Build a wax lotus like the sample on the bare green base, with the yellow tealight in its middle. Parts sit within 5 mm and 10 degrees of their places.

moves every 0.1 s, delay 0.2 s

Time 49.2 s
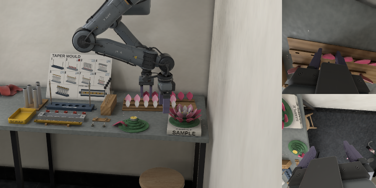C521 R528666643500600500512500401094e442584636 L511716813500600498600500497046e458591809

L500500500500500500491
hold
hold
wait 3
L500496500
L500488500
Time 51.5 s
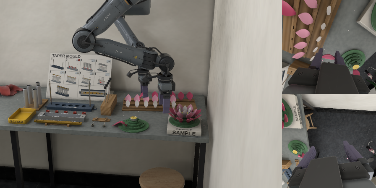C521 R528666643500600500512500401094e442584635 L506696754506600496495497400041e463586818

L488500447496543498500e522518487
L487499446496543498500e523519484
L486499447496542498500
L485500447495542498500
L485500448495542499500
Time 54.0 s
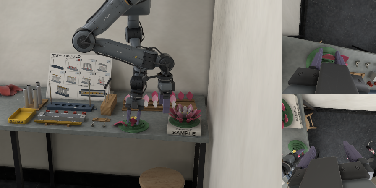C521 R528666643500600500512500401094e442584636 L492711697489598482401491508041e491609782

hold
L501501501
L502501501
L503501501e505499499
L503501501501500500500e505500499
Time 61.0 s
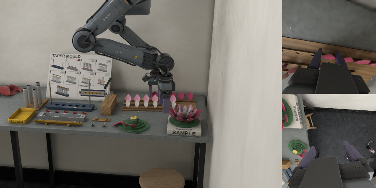C521 R528666643500600500512500401094e442584636 L525716813500600498600500498041e466597803

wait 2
L500496500
L500488500
L500479501
L500470501e485490508
L499466493500502500500e483488508
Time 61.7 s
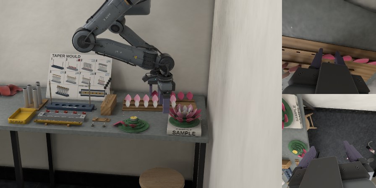C521 R528666643500600500512500401094e442584636 L525712812500600498600500498041e463596804

L497465481501505500500
L496474467501509500500
L495488456501514500500
L495497450502519499500
L495500448502524498500e498496505
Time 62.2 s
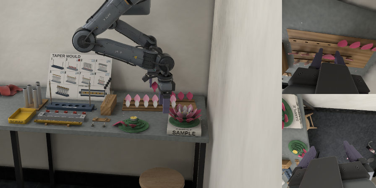C521 R528666643500600500512500401094e442584636 L524696803500600500599500487041e454591805

L495500448502530498500e506495512
L495499449503535498500e513496515
L495499448502538497500e518499515
L493500448501540497500e523501513
L492500449500542497500
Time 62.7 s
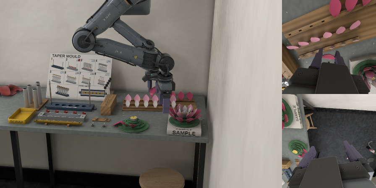C521 R528666643500600500512500401094e442584636 L522696774504600504578499437041e458589811

L491500448499543496500
L490500447498542496500
L488499447498542497500
L488499447497542497500e528513492
L487500447497541497500e528513489
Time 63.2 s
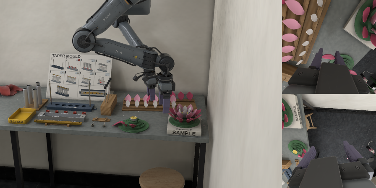C521 R528666643500600500512500401094e442584635 L517696746511599497509496400041e472594812

L487500449497537498500e524514484
L486499449496533499500
L487499452496528499500
L488500458497522499500
L490500464498516499500
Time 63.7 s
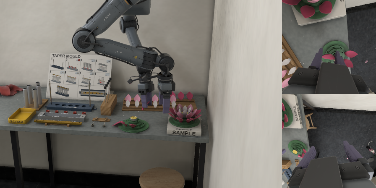C521 R528666643500600500512500401094e442584635 L510696717509598483442492419041e485601802

L493501471499511500500
L496504480499506500500
L499509491
L500509499500501500500
L500504501
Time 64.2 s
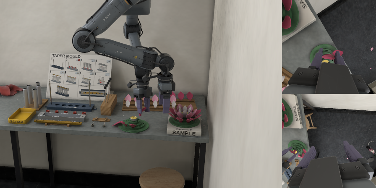C521 R528666643500600500512500401094e442584635 L507697701505598479424490435041e489606793

L500501500
hold
hold
L500507500
L500514500501500501500
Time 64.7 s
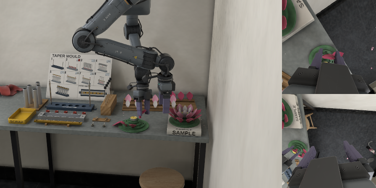C521 R528666643500600500512500401094e442584636 L507700701505598479424490436041e489606792

L500518501
L500519501501500500500
L500517501501500500500
L500513501e505502493
L500509500
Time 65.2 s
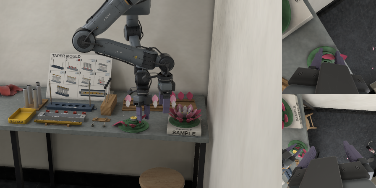C521 R528666643500600500512500401094e442584636 L507709701504598481424491436041e489607788

L501506500
L500504500
hold
L500501502
L501501502
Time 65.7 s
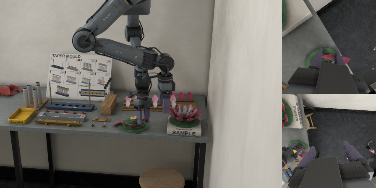C521 R528666643500600500512500401094e442584636 L507712701504598481424491436041e490608786

L501501503
L501501502501500500500
L501502500505500500500
L501504498509500501500
L501506497511500501500
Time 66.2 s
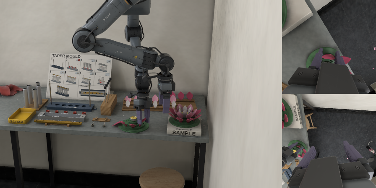C521 R528666643500600500512500401094e442584636 L507712702504599484424492435041e491608785

L500507498511500501500
L499507499508500501500
L498506501505500502500
hold
hold
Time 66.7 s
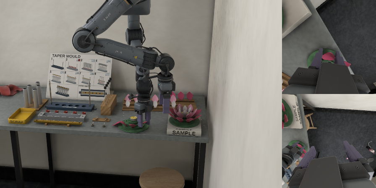C521 R528666643500600500512500401094e442584636 L508715700501600499424501434041e492610775

hold
L499497502
L500492500499500500500
L501490499494500498500
L499492500490500496500
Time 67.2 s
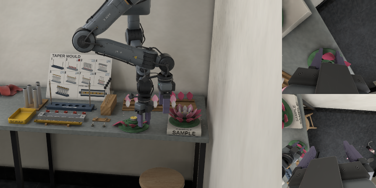C521 R528666643500600500512500401094e442584636 L507713700501600499424500434041e491610776

L498493503487499495500
L499493502486499495500
L499492501487500494500
L499492501488500495500
L499496501492500497500e502496513
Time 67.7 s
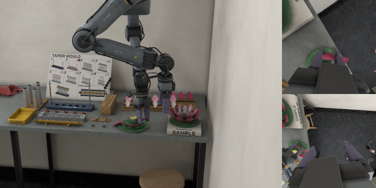C521 R528666643500600500512500401094e442584636 L507709701510597477425493435041e491607789

L500499501
hold
hold
L500504499501500501500
L500508499502500502500
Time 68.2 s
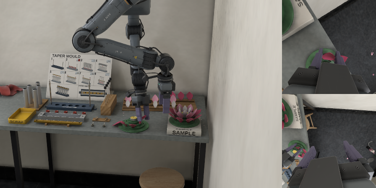C521 R528666643500600500512500401094e442584636 L507708701513595471424490435041e491606792

L500509499
L500508500501500501500
L500505500
L500503500
L500502502
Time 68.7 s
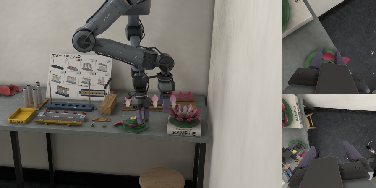C521 R528666643500600500512500401094e442584636 L507712701511596473424490435041e491607789

L500501503
L501500503
L501501502
L501502500505500500500
L500504497510500501500
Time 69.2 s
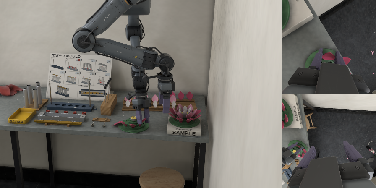C521 R528666643500600500512500401094e442584636 L507712702510596473425490435041e491607790

L500506496511500501500
L499506497510500501500
L499506499508500501500
L499505499504500502500
L500502499
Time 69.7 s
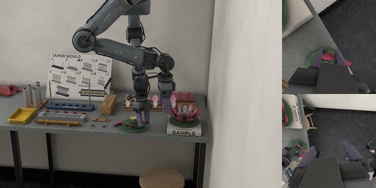C521 R528666643500600500512500401094e442584636 L507715700509599490425500434041e492609780

hold
L500500499500500500500
hold
L500500499500500500510
L500499499500500500505
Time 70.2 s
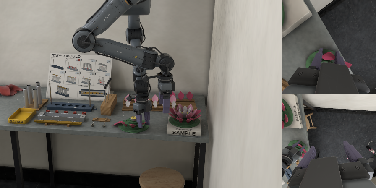C521 R528666643500600500512500401094e442584636 L507715700508599492425500434041e492609779

hold
hold
L500500500
hold
L500499501
L499492501
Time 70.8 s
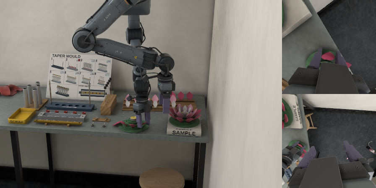C521 R528666643500600500512500401094e442584636 L507715700508599491425500434046e492609779

L499483502
L498473504
L499467508500499500500
L504471522500496500500
L510479537500493500500e494487537
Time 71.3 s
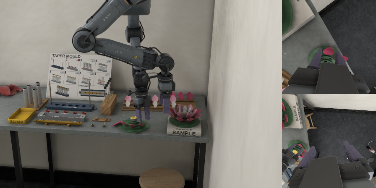C521 R528666643500600500512500401094e442584636 L507702703508599491426500433046e491608786

L514489547501488501500e490485537
L516496549501483501500
L516500549500478501500
L516501550500473502500
L516501551501467502500
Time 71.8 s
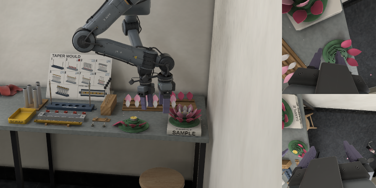C521 R528666643500600500512500401094e442584636 L514698726508599494445499416046e483600805

L516501550501463502500
L516501550500460503500e474490507
L516500550500459503500
L516500551500458503500
L515501550500458503500
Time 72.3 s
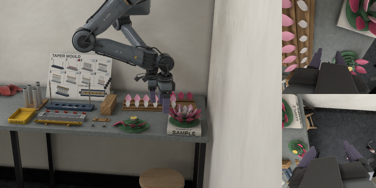C521 R528666643500600500512500401094e442584636 L522698754506600499513499401046e469594810

L515501550499457503500
L515500550499457502500
L514500551500459502500
L515500550500462502500e500510481
L516500549499466501500e507510486
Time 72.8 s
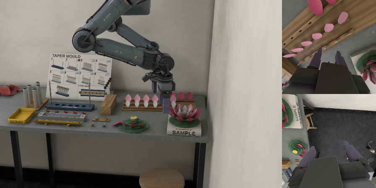C521 R528666643500600500512500401094e442584636 L530698781501600500581499441046e458596801

L515500548499471501500
L513501544499476501500
L512503537500481500500
L510507530500487500500
L507510523500492500500
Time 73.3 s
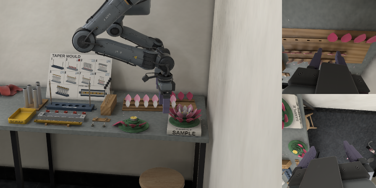C521 R528666643500600500512500401094e442584636 L537699806500600498599500490046e465601795

L505511513501496500500
L502511504
L500507500500500500500
hold
hold
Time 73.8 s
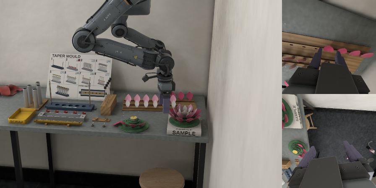C521 R528666643500600500512500401094e442584636 L539704812500600498600500498046e470602796

L500500500
L500502500
L500510500
L500518500
L500522500
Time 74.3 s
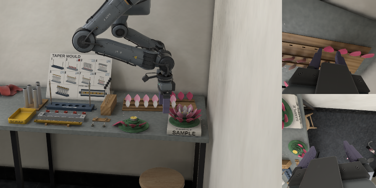C521 R528666643500600500512500401094e442584636 L539706812500600498600500498046e470602796

L500521500
L500516499
L500511499
hold
L500501500
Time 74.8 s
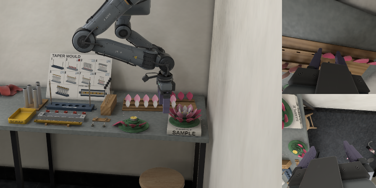C521 R528666643500600500512500401094e442584636 L539716812500600498600500498046e476603796

hold
hold
L500500500500500500491
hold
hold
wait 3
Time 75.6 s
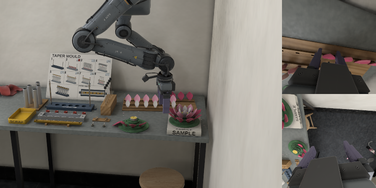C521 R528666643500600500512500401094e442584636 L539716812500600498600500498041e476603796

L500499500
L500492500
L500484500e490496504
L500474500
L499467498
L496465488500502500500
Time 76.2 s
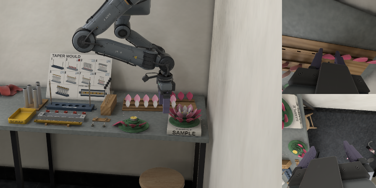C521 R528666643500600500512500401094e442584636 L539711812500600498600500498041e472602797

L492468475501505500500
L489480462501509500500
L487494454501513499500e478493497
L487500450501517498500e480490505
L486500450502520498500e485488511
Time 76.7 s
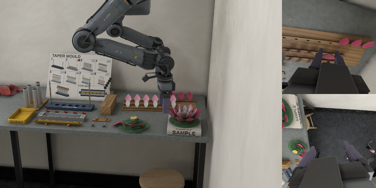C521 R528666643500600500512500401094e442584636 L536696800501600500599499487041e459600794

L487499450502524497500e491488517
L487500449502528497500e499488522
L486500449502532496500e509490526
L487499449502535495500
L486500450501536495500
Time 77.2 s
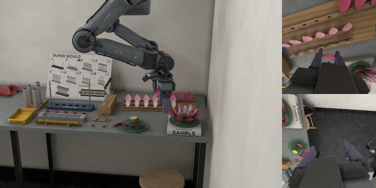C521 R528666643500600500512500401094e442584636 L528696772506600503583497445041e457594804

L485500449500536495500
L486500449500533495500
L486499449499530495500
L486499449499526496500e521511491
L486500451499522497500e520513486
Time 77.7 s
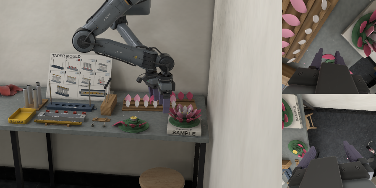C521 R528666643500600500512500401094e442584635 L520696741516599496526492404041e469595808

L488500455499517498500e516513483
L488500460499514499500
L490501467499510499500
L493502474499506499500
L496506486
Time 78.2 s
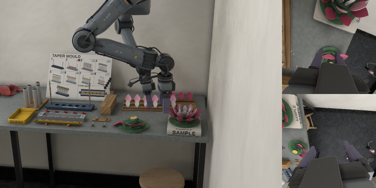C521 R528666643500600500512500401094e442584635 L514696720518598490496490401041e477602799

L499510496500501500500
L499508500
hold
hold
hold
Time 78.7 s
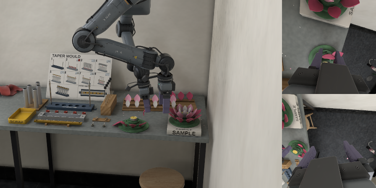C521 R528666643500600500512500401094e442584636 L513699714518598489492490401041e477604796

L500507501
L500514501
L500518501
L499519501
L499516501
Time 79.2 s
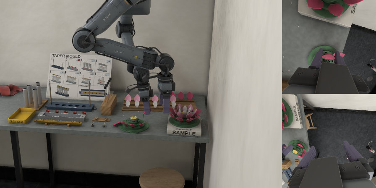C521 R528666643500600500512500401094e442584636 L513706715518598489492490401041e477604794

L499513500
L500509500
L500506500
L500504501
L500502500
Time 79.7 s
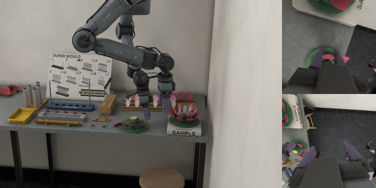C521 R528666643500600500512500401094e442584636 L512711715518598489492490401041e477606790

L500501501
L499501502
L499501503
L499501502501500501500
L500502501504500504500
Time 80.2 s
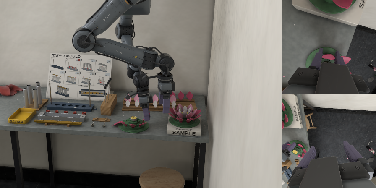C521 R528666643500600500512500401094e442584636 L512712716518598489492490401041e477605790

L501504499507500507500
L502506498508500509500
L502507498507500509500
L500506498504500507500
L498506500502500504500
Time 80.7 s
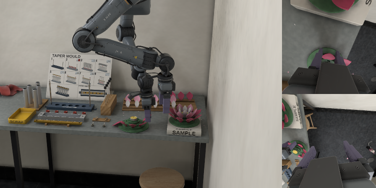C521 R528666643500600500512500401094e442584636 L514714715506600499493500400041e479608783

L497504500500500502500
hold
hold
L498497500
L500492500500500499500
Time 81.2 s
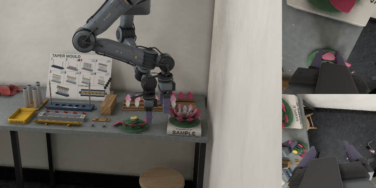C521 R528666643500600500512500401094e442584636 L514715715502600501493501400041e479608781

L501491500498500495500e503497514
L500492500495500491500e505496519
L498493501494500489500
L497493500494500489500
L498494500495500489500
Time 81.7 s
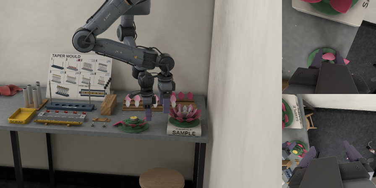C521 R528666643500600500512500401094e442584636 L514710715516599494493495400041e480607788

L498494501495500489500
L499496501497500493500
hold
L501500499
hold
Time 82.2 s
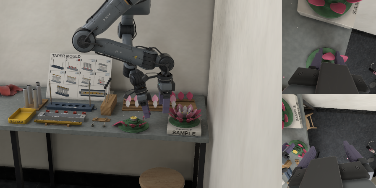C521 R528666643500600500512500401094e442584636 L513708715528595488492490401041e480605792

hold
L500504499500499499500
L501507499499499498500
L501508499
L500508500
L500506500
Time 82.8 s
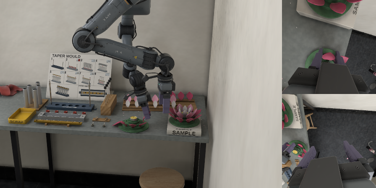C521 R528666643500600500512500401094e442584636 L513710715529595488493490401041e480606791

hold
L499501502
L498501502
L498501503
L499502503501501501500
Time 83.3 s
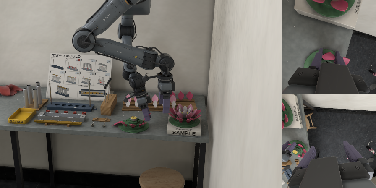C521 R528666643500600500512500401094e442584636 L513712715529595488493489401041e479606790

L501503500503501503500
L502504499506500507500
L503505498508500508500
L503505498508500508500
L502505498505500507500
